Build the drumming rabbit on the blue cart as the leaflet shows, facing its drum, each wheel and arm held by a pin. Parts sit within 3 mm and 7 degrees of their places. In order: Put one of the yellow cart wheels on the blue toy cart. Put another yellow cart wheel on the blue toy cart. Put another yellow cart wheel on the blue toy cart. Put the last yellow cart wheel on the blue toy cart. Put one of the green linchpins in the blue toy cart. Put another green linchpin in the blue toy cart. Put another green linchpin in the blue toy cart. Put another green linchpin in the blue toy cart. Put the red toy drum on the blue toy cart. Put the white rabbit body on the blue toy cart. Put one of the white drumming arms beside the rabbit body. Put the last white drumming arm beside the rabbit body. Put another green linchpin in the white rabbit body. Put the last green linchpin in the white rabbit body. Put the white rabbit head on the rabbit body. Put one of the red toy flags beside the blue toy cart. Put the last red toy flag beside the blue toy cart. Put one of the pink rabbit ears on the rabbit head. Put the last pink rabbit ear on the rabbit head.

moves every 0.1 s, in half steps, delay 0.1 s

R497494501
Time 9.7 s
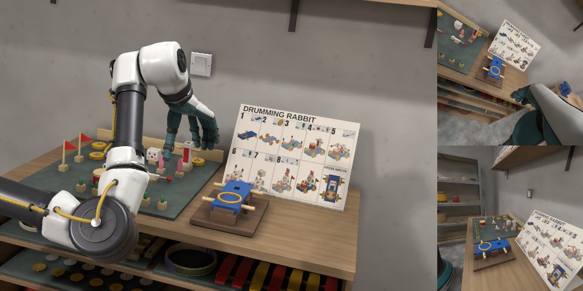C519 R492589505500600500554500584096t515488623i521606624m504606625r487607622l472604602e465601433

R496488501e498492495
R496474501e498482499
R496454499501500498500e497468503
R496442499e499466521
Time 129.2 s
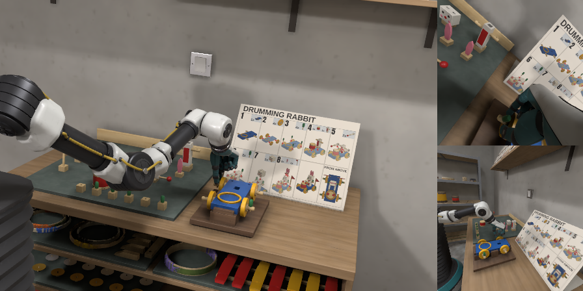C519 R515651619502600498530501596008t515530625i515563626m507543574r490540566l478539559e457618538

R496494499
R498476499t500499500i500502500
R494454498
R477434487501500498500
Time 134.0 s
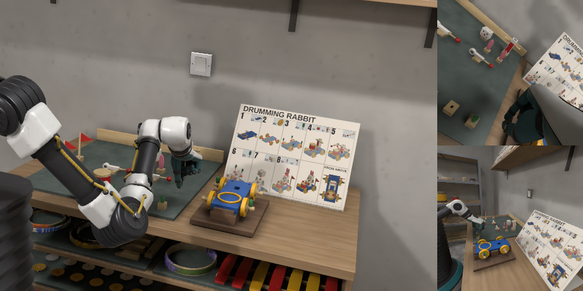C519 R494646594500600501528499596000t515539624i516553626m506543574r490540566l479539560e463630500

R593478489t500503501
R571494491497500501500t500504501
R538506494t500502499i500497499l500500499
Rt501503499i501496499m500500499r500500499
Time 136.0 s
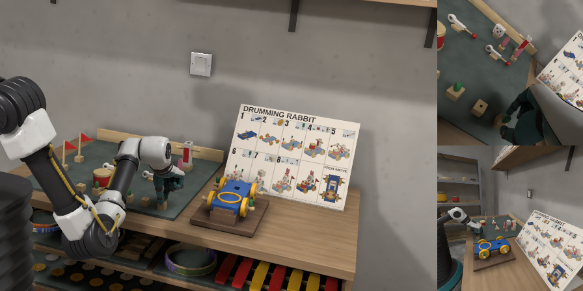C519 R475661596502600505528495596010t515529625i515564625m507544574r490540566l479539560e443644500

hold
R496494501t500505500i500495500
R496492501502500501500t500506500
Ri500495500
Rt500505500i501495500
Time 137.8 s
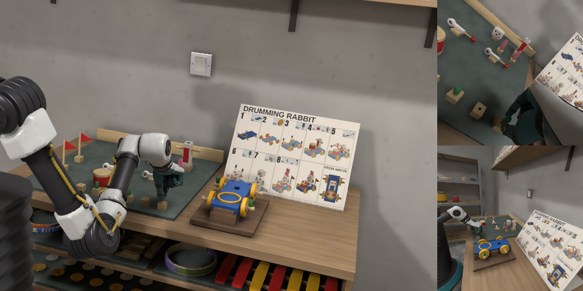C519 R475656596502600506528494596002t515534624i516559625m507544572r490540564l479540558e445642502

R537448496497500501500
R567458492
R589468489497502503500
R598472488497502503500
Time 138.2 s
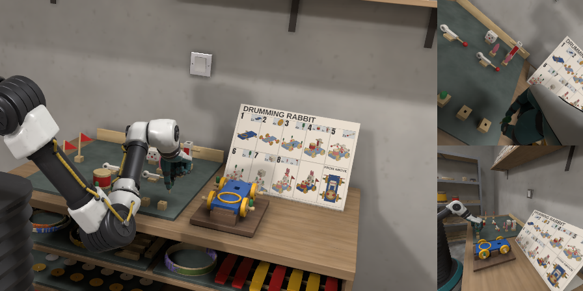C519 R484647595501600504528496596002t515534624i516559625m507544572r490540564l479540558e459633500

R598474488497500503500
R591476488497500503500
R569494491
R545510493
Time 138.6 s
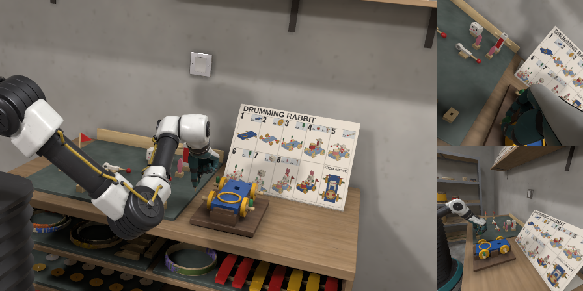C519 R503643593498600502529499596002t515534624i516559625m507544572r490540564l479540558e470622499

R518514496498500499500
hold
hold
R498496499
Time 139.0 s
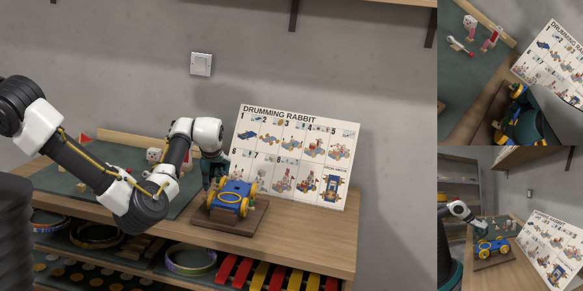C519 R507646592498600501529500596002t515534624i516559625m507544572r490540564l479540558e470622499

hold
hold
R496498499
R496500501497500501500
R496502501496500501500
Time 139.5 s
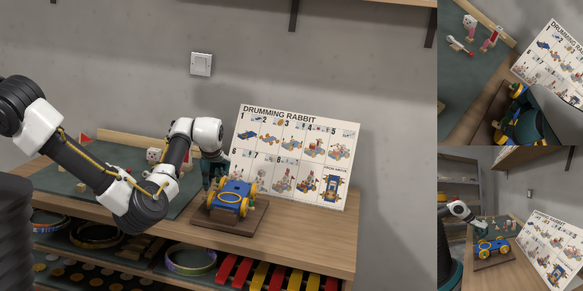C519 R507646592498600500529500596002t515534624i516559625m507544572r490540564l479540558e470622499

R497504501
R498506499497500501500
R500506500
Rt501503500l500500499
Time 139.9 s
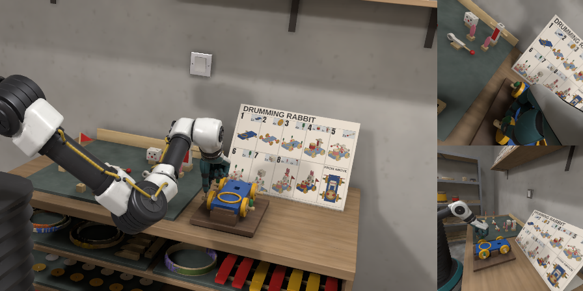C519 R507648592497600498529503596002t515534624i516559625m507544572r490540564l479540558e469623501

hold
hold
hold
R496488499
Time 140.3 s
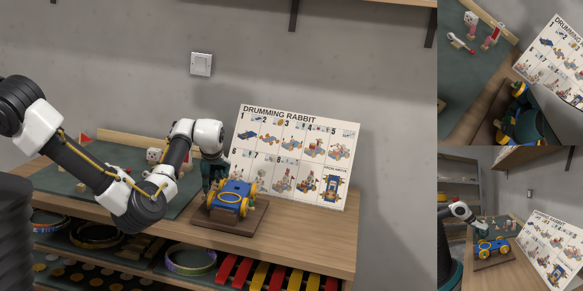C519 R507648592497600498529503596001t516535625i516559625m507544572r490540563l479540557e469623501

R496480499
R498480499
hold
hold
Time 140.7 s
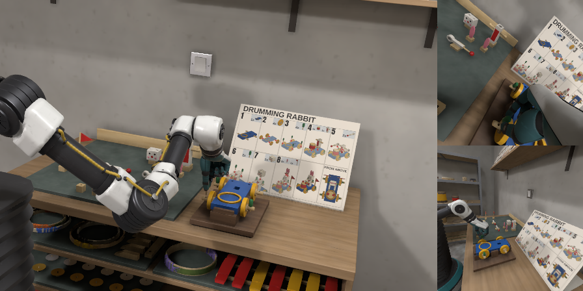C519 R507646592497600498529502596001t516535625i516559625m507544572r490540563l479540557e470623502

hold
R498498499497500501500
R500500500497500503500
R500502500496500505500
R498504499496500505500
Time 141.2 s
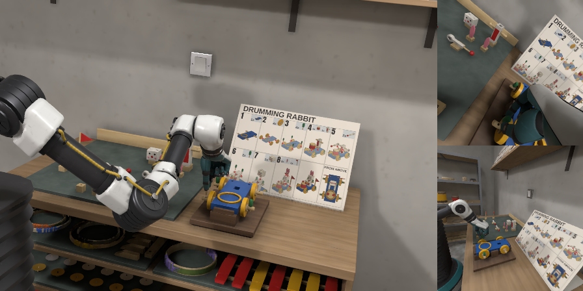C519 R508646592496600497529504596001t516535625i516559625m507544572r490540563l479540557e469623503

R498504499
R500504500
R501504498
R498504499
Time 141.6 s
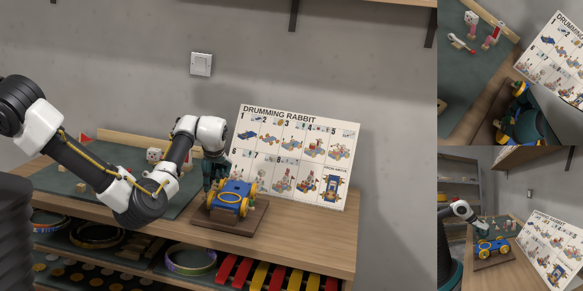C519 R508648593494600495529506596001t516535625i516559625m507544572r490540563l479540557e469623504

hold
hold
hold
hold
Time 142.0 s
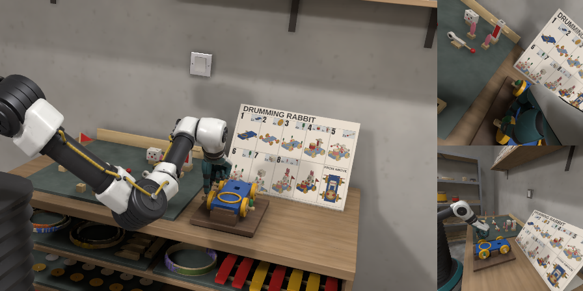C519 R508649592494600495529506596001t516535625i516559625m507544572r490540563l479540557e469623504

R498486499
R498478499
R498480499
hold
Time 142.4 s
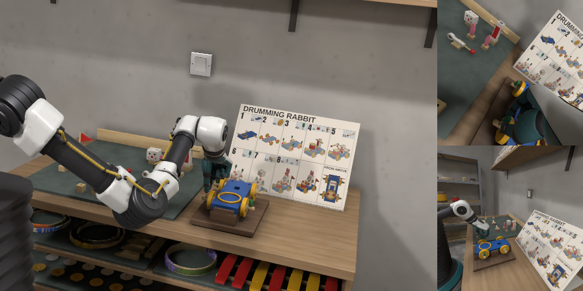C519 R508646593494600495529506596001t516535625i516559625m507544572r490540563l479540557e469622505

hold
R499496497497502501500
R499498497496502505500
R497498497495502507500
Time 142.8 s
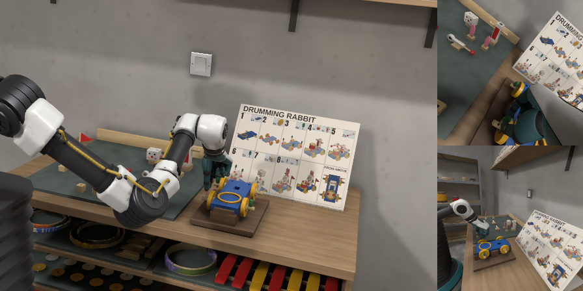C519 R508646592493600494529507595001t516535625i516559625m507544572r490540563l479540557e469622505

R497498497498500506500
R497498497499500504500t499502499
hold
hold
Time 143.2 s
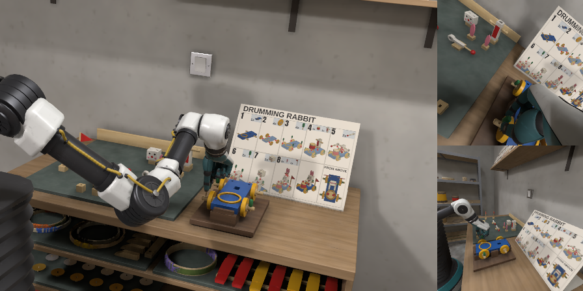C519 R508647592489599493529510595001t515535625i516559625m507544572r490540563l479540557e470622506

hold
R496500499
R496504499
R498506499
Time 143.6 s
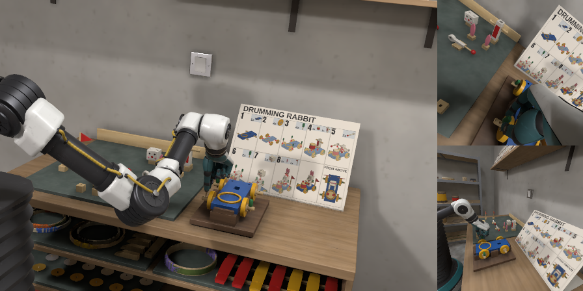C519 R508647592489599493529510595002t515535624i516559625m507544572r490540563l479540557e469622506

R498504499
R498504499
R498506499
Ri500498500
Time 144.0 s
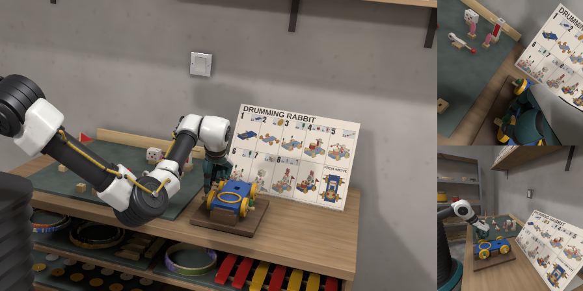C519 R508649592489599493529510595000t515536624i516558625m507544572r490540563l479540557e469623506

hold
Rt500503501i500498501m500500503r500500503l500499503
Ri500497501
Rt500504500i500496500
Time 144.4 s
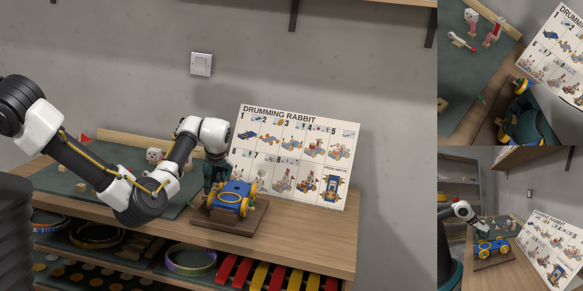C519 R508649592489599493529510595000t515538625i516557626m507544573r490540565l479539558e469623506

R497494497i501495499
R499486497t501504499m500500499r500500499l500500499
R498486499t500503499m500500498r500500498l501501498
R498488499
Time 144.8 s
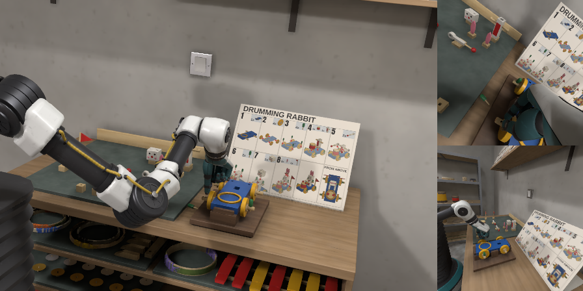C519 R508648592489599493529510595000t515541624i517553626m507544574r490540566l478539559e469622506

R496494499498500499500m500500498r500501498
Rl500500499
hold
hold
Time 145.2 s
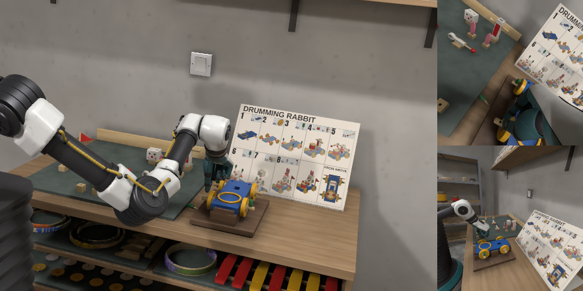C519 R508648592489599492529511595000t515541624i517553626m507544572r490541563l479540557e469622507

R490498509500504494500t501500500i500499500
R479502522499512485500t500495500i499505500m500500501r500499501l500500501
R466516537497518478500t500491500i499509500m500500502r500500502l500500502
R461530543496522471500t500490500i499510500m500500503
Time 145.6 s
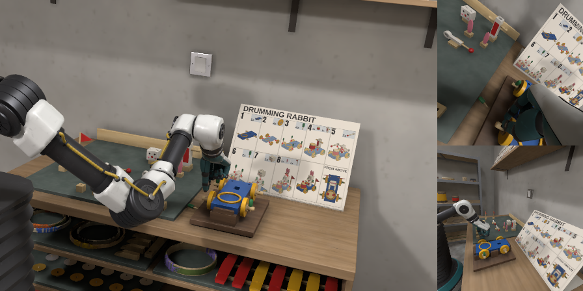C519 R505649596497600492536509593000t515537624i516557626m507544572r491540564l479539558e463627511

R457550548494524468500t500493500r500500502
R457566550495526466500
R460566545496524471500
R468554535496518475500
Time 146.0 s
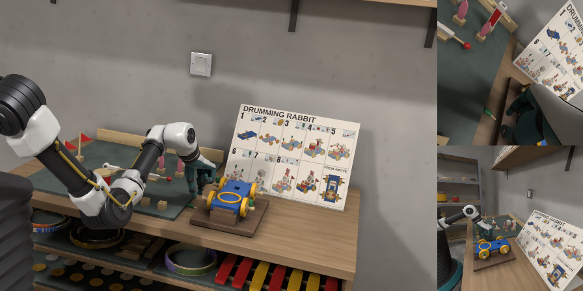C519 R498661605515598487552503585008t515530624i515564626m507544575r491540566l479540559e442638524

R480532520497510484500
R489514507499504491500
hold
R498498499
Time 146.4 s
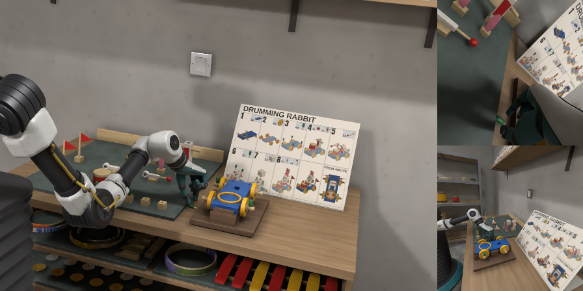C519 R496665608522597485556500583008t515530624i515564626m507544575r491540566l479540559e435640527

hold
hold
R498510499499500497500
R498524499
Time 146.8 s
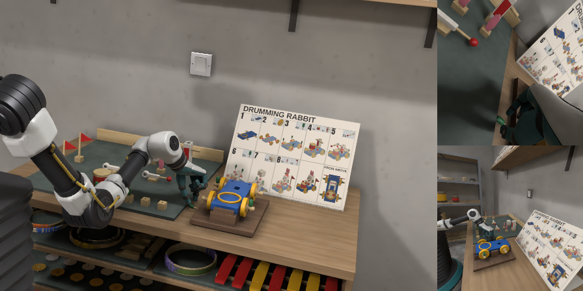C519 R496666608522596485556500583008t515530624i515564626m507544575r491540566l479540559e435640528

R496522499
hold
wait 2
Rt500505500i500494500
hold
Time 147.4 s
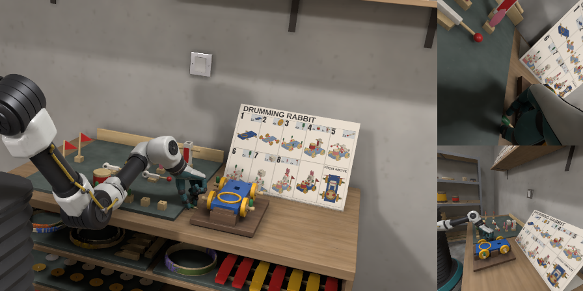C519 R496669608523596485556500583008t515530624i515564626m507544575r491540566l479540559e434640527

Ri501493500
Rt500504500i501493499
Rt500502500i501497499
Rt501504499i501495498m500500499r499500499
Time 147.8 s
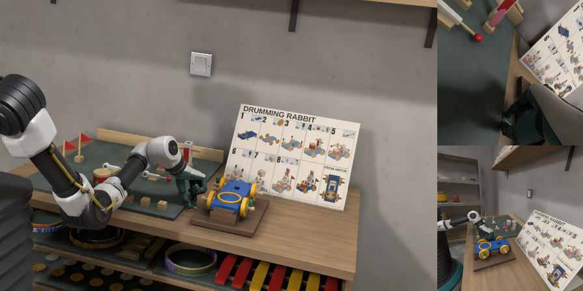C519 R496669608523596485556500583001t515534625i516557626m507544575r491540566l479540559e434640527

Rt501506498i501494498m500500497r500500497l500500498
Ri501493498
Rm500500497r500500497l501500497
Rm500500497r500500497
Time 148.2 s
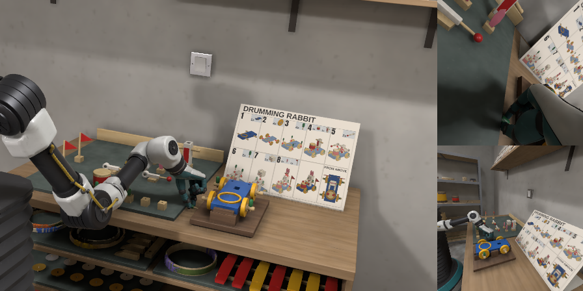C519 R496669608523596485556500583000t515535624i516556626m507544571r490540563l479540557e434640527

Rm500500497l500500498
hold
Rm500500497r500501498l500501498
hold
R498488499
R498480499
R498472499
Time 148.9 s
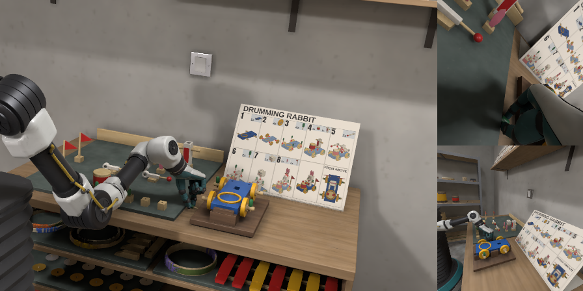C519 R496669608522596485556500583000t515535624i516556626m507544567r491541560l479541554e435640527

R496472499
R498472499
R498472499
R498472499
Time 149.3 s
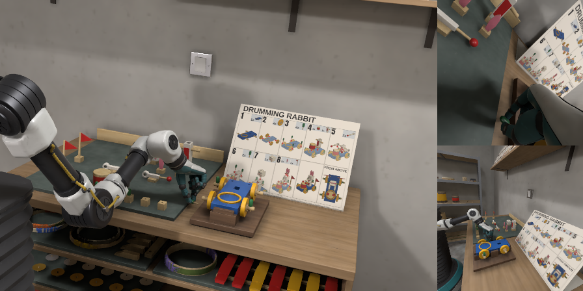C519 R496664608523596485556500583000t515535624i516556626m507544567r491541560l479541554e435639528

R496472499
R498474499
R498474499
R499482497
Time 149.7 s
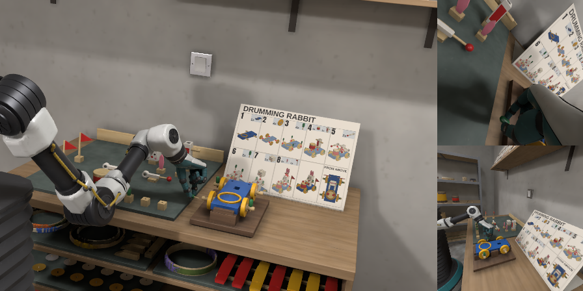C519 R496659608523596485556500583000t515535624i516556626m507544567r491541560l479541554e436638529

hold
hold
hold
R497490497503500510500
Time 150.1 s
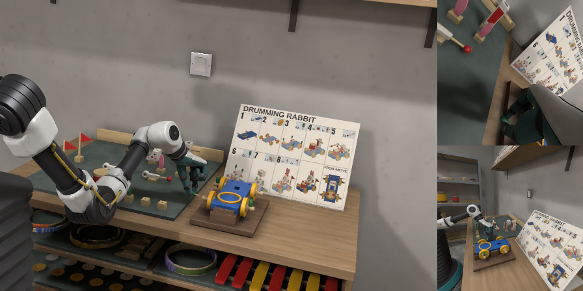C519 R496658608522596485556500583000t515535624i516556626m507544567r491541560l479541554e436638529

R494484494508498520500
R495476490513496530500t501507498i500495498r499501499
R493474489515496535500
R493472489516496538500
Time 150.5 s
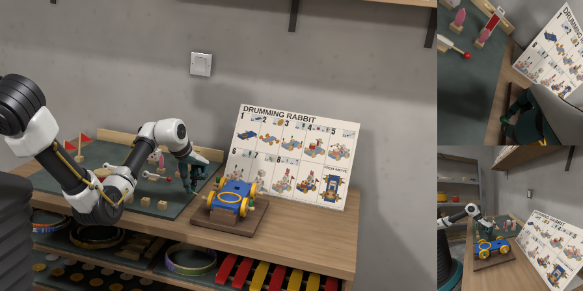C519 R495655607506600492554504584000t516538623i517553624m507544567r490542559l479541554e444636525

R491474488516496540500t500502499i501496499
R492474487516496540500
R492474487517496540500t499500501i500500501m499500508r500498507l500498506
R494474487517496540500i500500501
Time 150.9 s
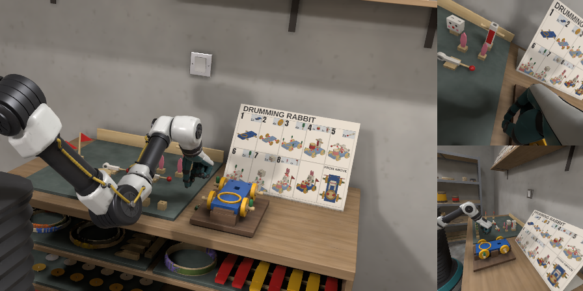C519 R493651605480598502550508586000t516539623i517552624m506544568r490541560l479540555e456632517

R493476489516496540500t499501501i500499501r500499506
R493476489516496540500t500503500
R493476489517496540500t500504501
R494482492513498530500t500501500i500498499
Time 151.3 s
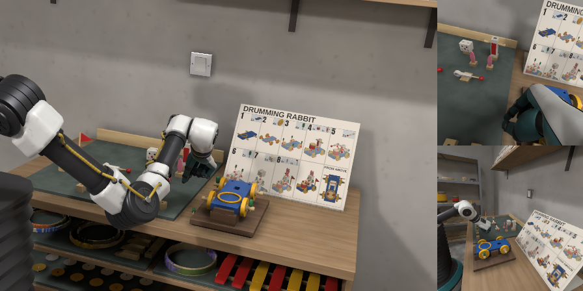C519 R491646603454588511545512588000t515540625i517552626m506544575r490540566l478539560e466625508

Rt500506498i501493498m500500498r500500498l501501499
R496494499502500505500t500505498i501494498m501500497r500500497l501500497
Rl501500497
Rm500500497r500500497l500500497
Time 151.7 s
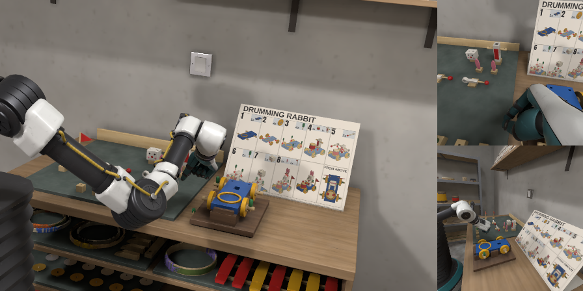C519 R490645603448584514544513589000t515539625i517550625m507544572r490540563l479539557e468623505

Rt500504499i499500500r500501499l500501499
Rt500503499m500499500r500501501l500500501
Rt500504499i500501500m500499502r500500502
Rt501507498i501496498m500500501r500500501
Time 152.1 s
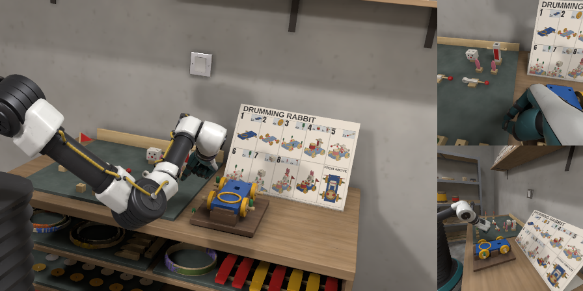C519 R490645603448584514544513589000t515539625i517551625m506543572r490540564l479539558e468623505

R499498497498498493500t500502499i501500500m500500501
R499504497495496483500t500490500i498517502m500500501r500500501l500500501
R501510496493494472500t500478500i498525502m500500502r500500502l500500502
R502514494491494465500t500477500i498526500m500500502
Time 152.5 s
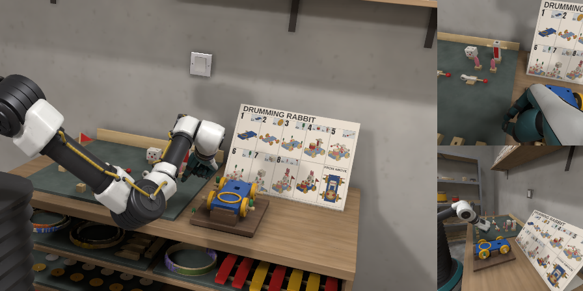C519 R491647603456589510543511590007t515531625i516562628m506543573r490540565l478539559e467625507

R502514494490492462500i499517498
R502516494488492462500
R502516494489492460500i500503499
R505518493489492460500t501500500
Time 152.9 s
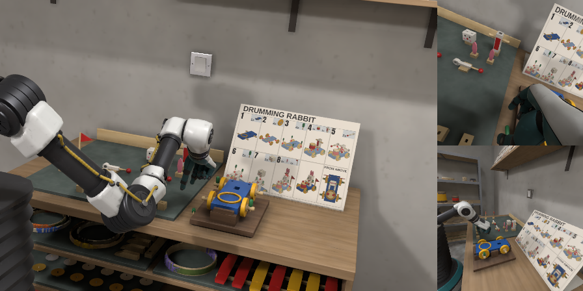C519 R493651601480598502541506591031t514515625i515579626m506543574r490540566l478539560e460630510

R503518492488492462500i500499500
R503518492488492462500
R502518494491492461500
R505518493491492461500
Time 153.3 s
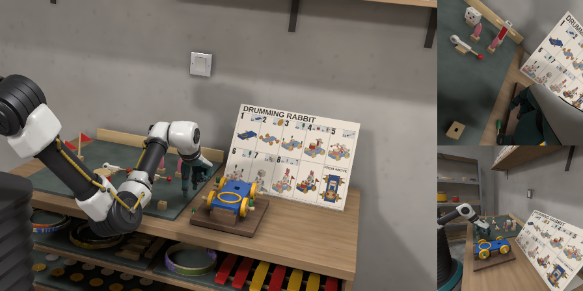C519 R495655600506600494537503593030t515516625i515578626m506543574r490540566l478539560e452636513

R505520493489492460500
R503520492488492462500
R502522494488492462500
R503520492490492462500
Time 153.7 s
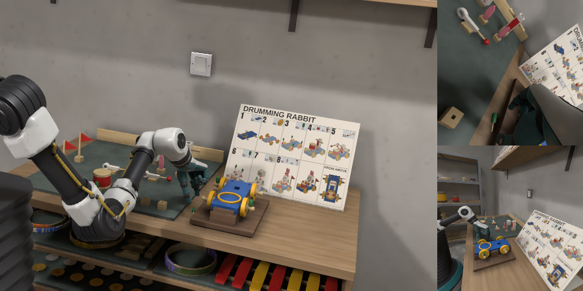C519 R498659598532594488532501595030t515516625i515578626m506543574r490540566l478539560e442641515

R503518492491492465500
R502514494493494472500
R501506498496496482500
R499502497
